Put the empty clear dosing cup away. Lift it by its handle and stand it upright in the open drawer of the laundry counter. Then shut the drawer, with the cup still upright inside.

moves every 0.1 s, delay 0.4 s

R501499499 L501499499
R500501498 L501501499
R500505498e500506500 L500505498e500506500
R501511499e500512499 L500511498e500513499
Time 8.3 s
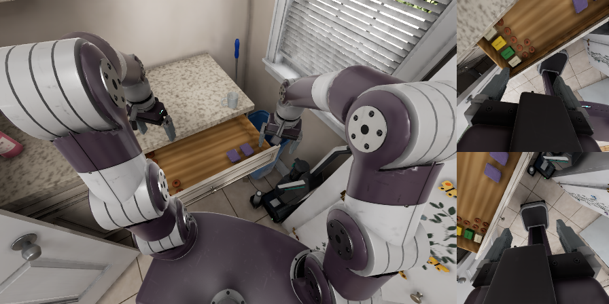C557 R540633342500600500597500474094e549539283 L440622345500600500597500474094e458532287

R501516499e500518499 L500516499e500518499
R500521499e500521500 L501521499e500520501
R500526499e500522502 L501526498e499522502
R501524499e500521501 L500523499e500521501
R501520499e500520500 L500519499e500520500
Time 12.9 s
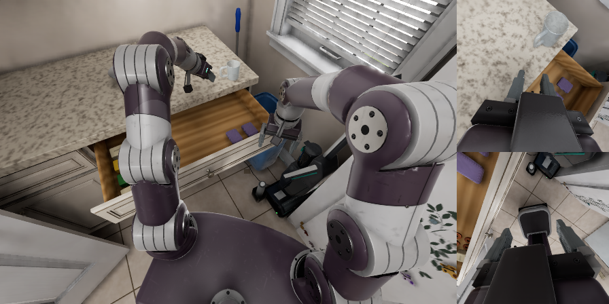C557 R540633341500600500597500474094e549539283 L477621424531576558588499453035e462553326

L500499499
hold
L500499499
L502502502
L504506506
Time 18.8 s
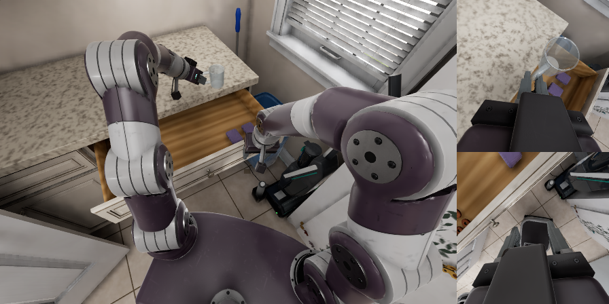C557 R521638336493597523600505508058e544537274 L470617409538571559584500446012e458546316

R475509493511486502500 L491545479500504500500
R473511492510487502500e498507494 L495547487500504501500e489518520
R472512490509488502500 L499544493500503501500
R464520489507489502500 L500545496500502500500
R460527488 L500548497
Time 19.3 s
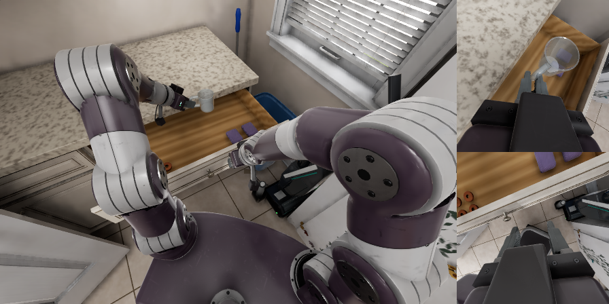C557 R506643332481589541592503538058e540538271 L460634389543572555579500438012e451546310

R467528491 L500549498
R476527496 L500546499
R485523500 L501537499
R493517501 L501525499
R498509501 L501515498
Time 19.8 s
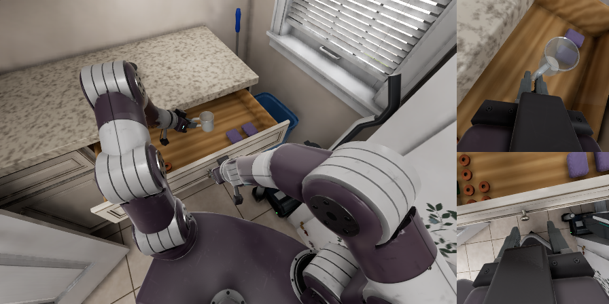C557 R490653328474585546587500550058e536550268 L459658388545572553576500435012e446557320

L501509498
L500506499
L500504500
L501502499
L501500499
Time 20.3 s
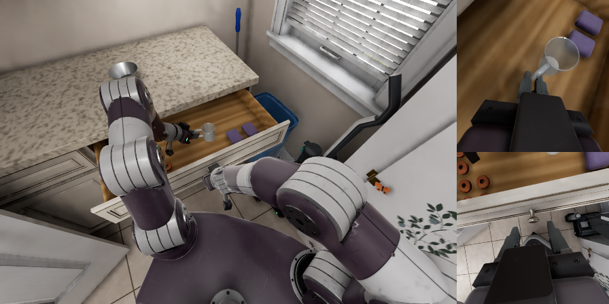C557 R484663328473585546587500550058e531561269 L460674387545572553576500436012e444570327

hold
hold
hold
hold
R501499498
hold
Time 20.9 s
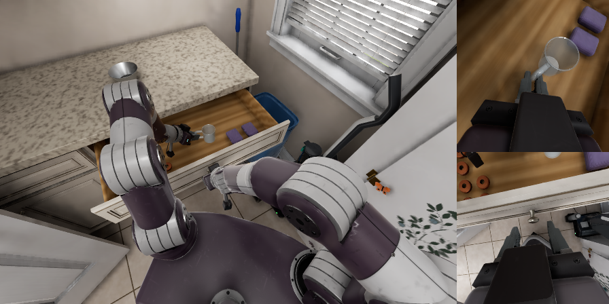C557 R484662328473585546587500550058e531561270 L459676388545572553577500436012e444573328

hold
R501499499
hold
L501500499
L501502499
L500499499
hold
L501498499
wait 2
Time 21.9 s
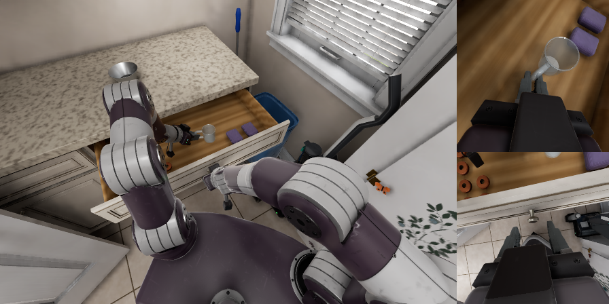C557 R484662328473585546587500550058e531561270 L459676388545571554577500436012e443573328

hold
L500499499500500500523
hold
hold
hold
hold
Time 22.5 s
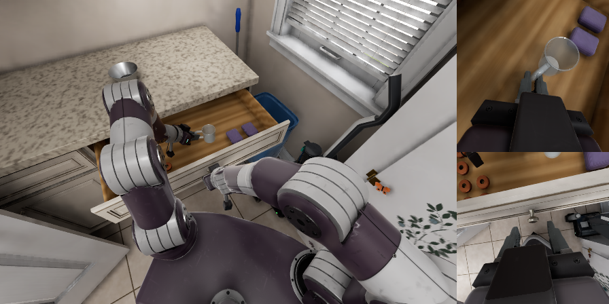C557 R484662328473585546587500550058e531561269 L460676388545572553577500436012e444573328

L499498497
L496498493
L490492487
L486484482
L488470485
L493457491
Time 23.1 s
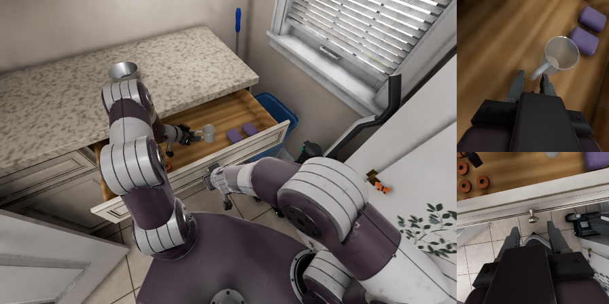C557 R484662328473585546587500550058e531561269 L459676387545572553577500436035e444572328

R500502501 L497449496
R499507505 L500446499
R497513509 L501447500
R495517511 L501446500
R495516510 L500450500
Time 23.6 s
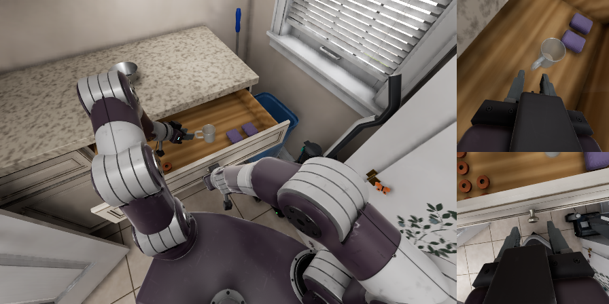C557 R484663328473585546587500550058e531561269 L454661380544572554577500436035e442562320

R496513508 L501456500
R498509505 L501466500
R499506503 L501476500
L501487500
L501494500
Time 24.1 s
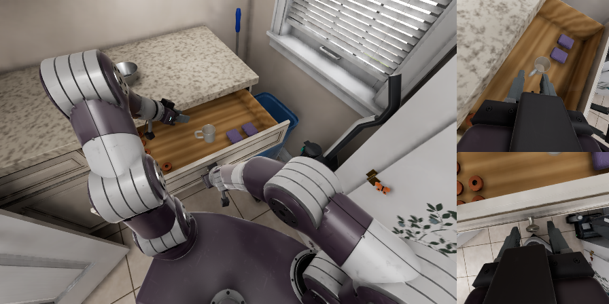C557 R482670333474585546587500550058e528568274 L453634380544572553577500436035e448545306

hold
hold
R500500500500500500460
R500500500500500500460
R501499499500500500460
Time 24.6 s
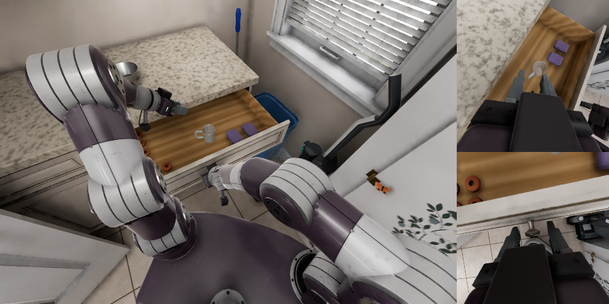C557 R481673335473585546587500550058e527571275 L453626380545572553576500436035e450541301

R502498499500500500490
R502498499500500500490
R500498502501500500490
R498498506 L501499498
R494498514
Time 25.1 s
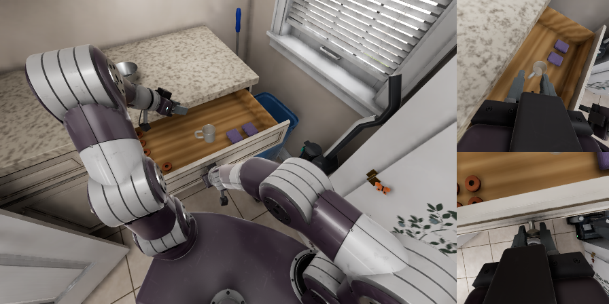C557 R481673335473585546587500550029e527571276 L454626381545572553576500436035e450541301

R489498522503500501500
R485498530506500503500
R481498536509500505500
R479498540511500506500
R478498542512500507500
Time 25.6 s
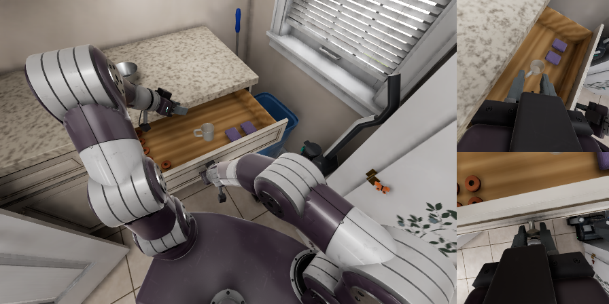C557 R479673339473585546587500550029e525571279 L453626381545572553577500436035e450541301

R477498543512500507500
R477498543512500507500
R477497543512500507500
R478497541512500507500e493543513 Le500499500
R479498539511500506500e490537516 L501499500e500498501
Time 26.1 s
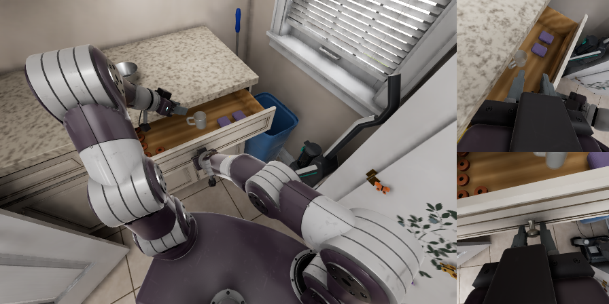C557 R465673362465570562587500550029e522590285 L453626380545572553577500436035e450541301

R481498535509500505500e489530518 Le499498501
R484498529506500503500e488519519
R487499525
R489499520
R492499516
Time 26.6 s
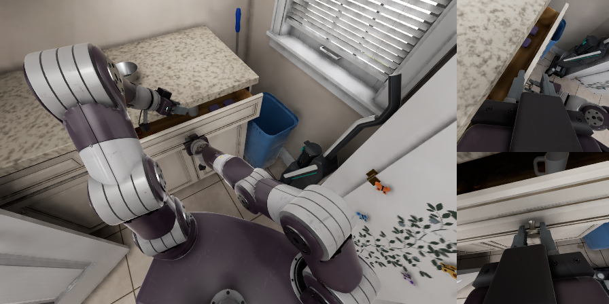C557 R454672382458554573587500550029e518608291 L453625380545572553577500436035e450540301

R494499511
R496499507
R497499505
R498499504
R498499503
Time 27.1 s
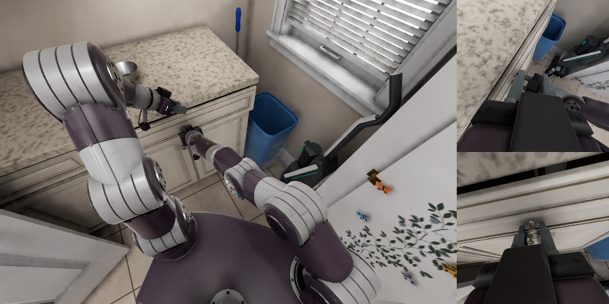C557 R447671394457550575587500550029e511612301 L454625380545572553577500436035e450540301

R498499503
R498499503
R498499503
R499499502
R499499501
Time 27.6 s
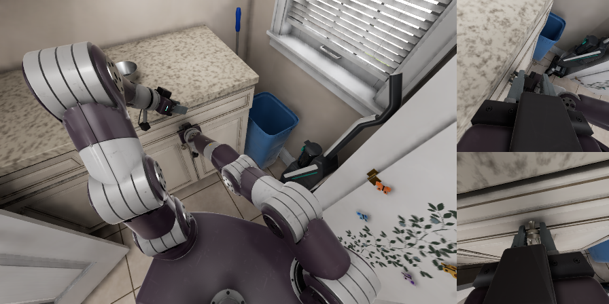C557 R446671397457550575587500550029e509613304 L454625380545572553576500436035e450540301

R500499500
R500499499
R501499498
R501499498
R500499499
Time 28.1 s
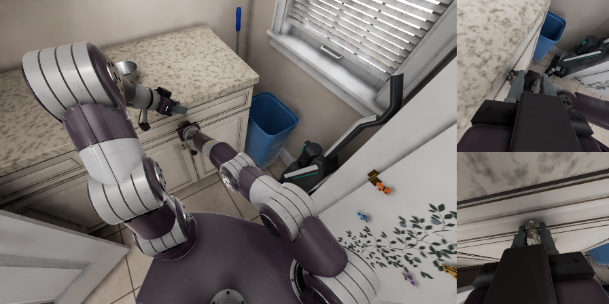C557 R444671399457550575587500549029e508613305 L454625380545572553577500436035e450540300

R500499501
hold
R500499500
hold
hold
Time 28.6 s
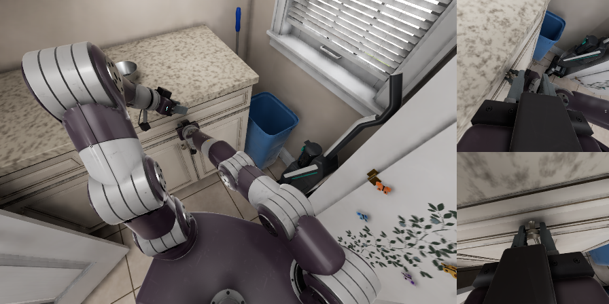C557 R443671401457550575587500550029e506614307 L454625380545572553576500436035e450540301

R501499499
hold
hold
R500499499
hold
R500499499500500500529
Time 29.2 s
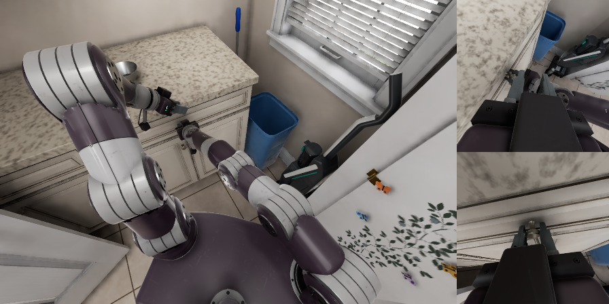C557 R443671401457550575587500550029e506614307 L453625380545572553576500436035e450540301

hold
hold
hold
R502496497
R504494494
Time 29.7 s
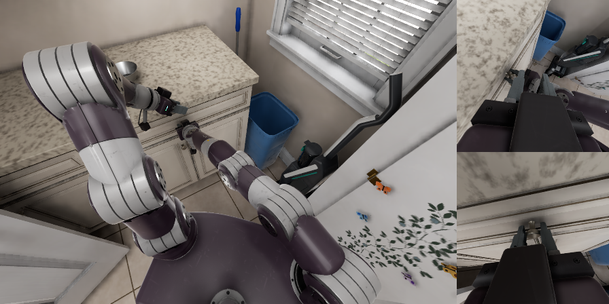C557 R443671401457550575587500550058e506614307 L454625380545572553576500436035e450540301

R507491488
R511486480
R515483473
R518481468
R518483468
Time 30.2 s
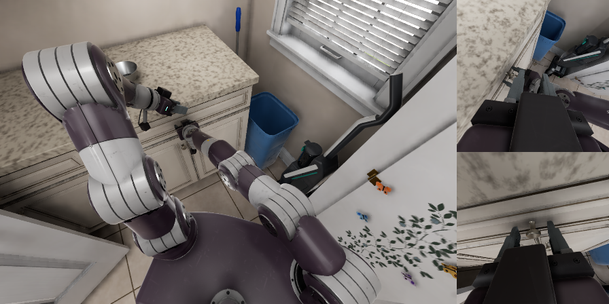C557 R444670400457550575587500550058e507613306 L454625380545572553576500436035e450540300

R516485472500500500500
R512489478
R509493485
R505496492
hold
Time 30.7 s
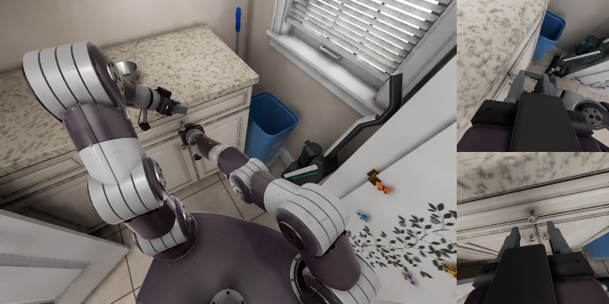C557 R451662387457550575587500550058e515604294 L454625380545572553576500435035e450540301

R501499498
hold
hold
R501499499
hold
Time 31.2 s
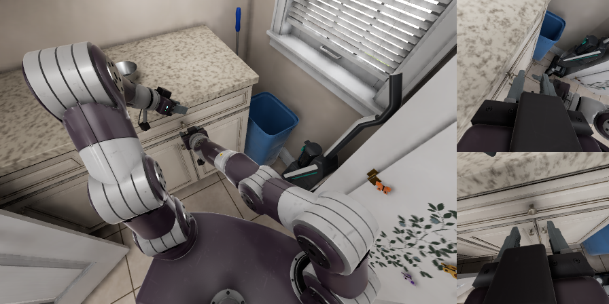C557 R455659380457550575587500550058e520600288 L454625380545572553576500436035e450540301

hold
hold
hold
hold
hold
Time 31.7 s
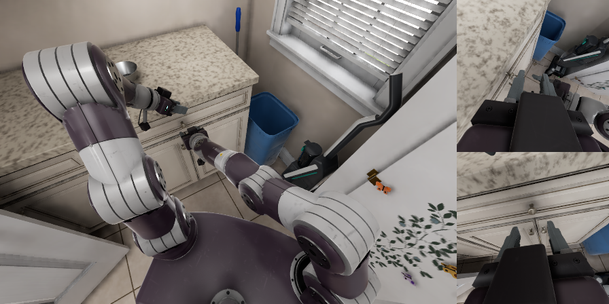C557 R455659380457550575587500550058e520600288 L454625380545572553576500436035e450540301

hold
hold
hold
hold
hold
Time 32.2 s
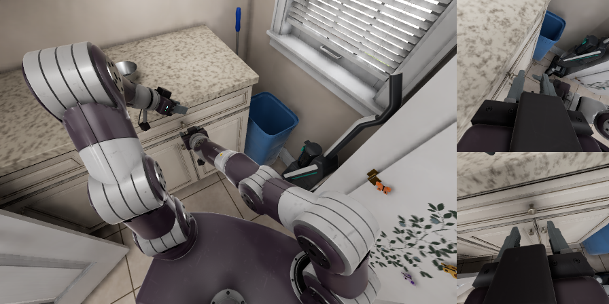C557 R455659380457550575587500550058e520600288 L454625380545572553576500436035e450540301

done
